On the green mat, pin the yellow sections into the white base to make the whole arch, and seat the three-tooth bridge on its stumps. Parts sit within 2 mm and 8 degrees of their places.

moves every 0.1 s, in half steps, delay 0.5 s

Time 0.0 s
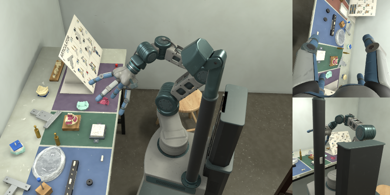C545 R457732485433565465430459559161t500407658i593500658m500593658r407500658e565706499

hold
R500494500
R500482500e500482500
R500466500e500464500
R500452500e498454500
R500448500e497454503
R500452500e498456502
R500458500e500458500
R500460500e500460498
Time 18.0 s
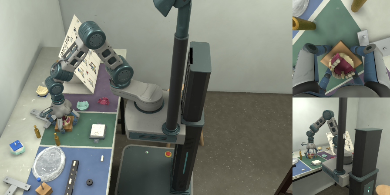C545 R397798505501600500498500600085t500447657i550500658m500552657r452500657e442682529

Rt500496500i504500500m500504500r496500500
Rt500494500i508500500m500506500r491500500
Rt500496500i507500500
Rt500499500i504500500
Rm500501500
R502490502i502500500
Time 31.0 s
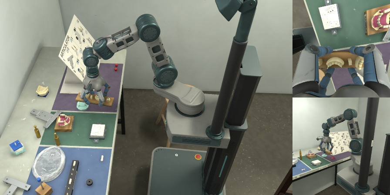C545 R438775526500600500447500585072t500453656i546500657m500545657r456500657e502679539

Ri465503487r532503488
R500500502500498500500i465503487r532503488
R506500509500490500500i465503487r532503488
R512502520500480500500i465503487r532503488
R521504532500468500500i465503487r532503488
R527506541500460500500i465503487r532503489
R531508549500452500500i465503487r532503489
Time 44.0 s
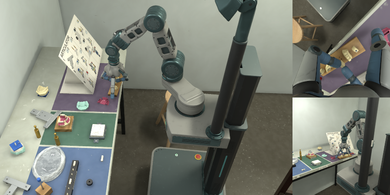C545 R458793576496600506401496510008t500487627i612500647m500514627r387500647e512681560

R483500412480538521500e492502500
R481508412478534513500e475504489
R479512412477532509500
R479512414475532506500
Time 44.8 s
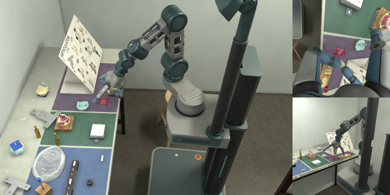C545 R451780537459591507432465564008t500487627i611500648m500514627r388500647e530676552

R472500389481546467500
R472504389487546458500
R474510399494544454500
R479526421500534461500
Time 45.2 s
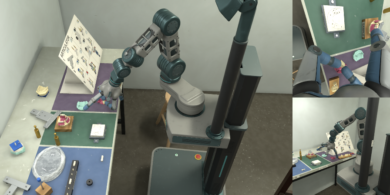C545 R447781520462593501448478583008t500487627i611500648m500514627r388500647e523677546

R484540444500524471500
R492544471501514484500
R498540490
R502526498
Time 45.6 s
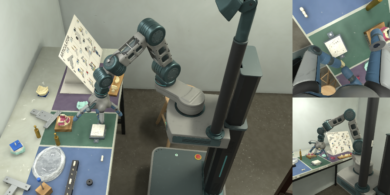C545 R442782497487599499476498597008t500487627i611500648m500514627r388500647e506680532

hold
hold
hold
hold
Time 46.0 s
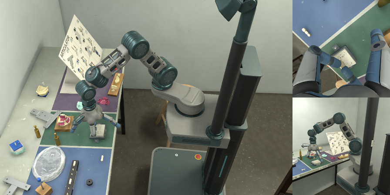C545 R439790486506600500492500600008t500487627i611500648m500514627r388500647e489688520

R500506502
R502514500
R502516500
R502512500
hold
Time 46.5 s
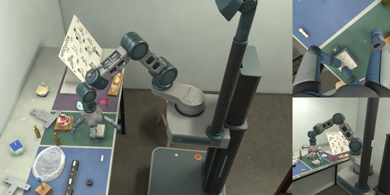C545 R439792486506600500492501600008t500487627i611500648m500514627r388500647e488689519

hold
hold
hold
hold
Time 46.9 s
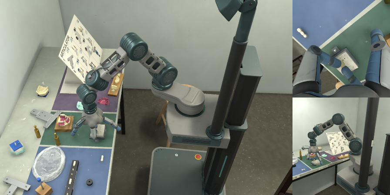C545 R439795486506600500492501600008t500487627i611500648m500514627r388500647e487690518

R500502500
R500504498
hold
hold
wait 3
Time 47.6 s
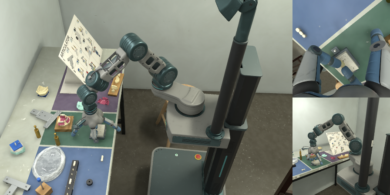C545 R440796486506600500492501600008t500487627i611500648m500514627r388500647e487690518

hold
R500504500
R500506500t500501498m500499499r501500501
R500508500
R500506500
R500506500
R500506500
R500506500
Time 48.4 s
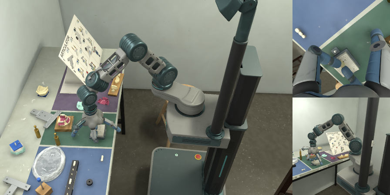C545 R440796486506600500492501600008t500487627i611500648m500514627r388500647e487691518

R500504500
hold
hold
hold
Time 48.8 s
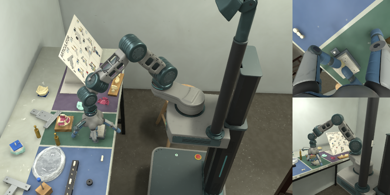C545 R439798486505600500492501600008t500487626i611500648m500514627r389500648e486691518

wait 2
Rt500501500
Rt500501500m500501500
Rt500498500m500502500
Rt500496500m500504500
Rt500496500
Rt500497500i506500496r494500496
Ri509500494r491500493
Rt500499501i509500493r490500493
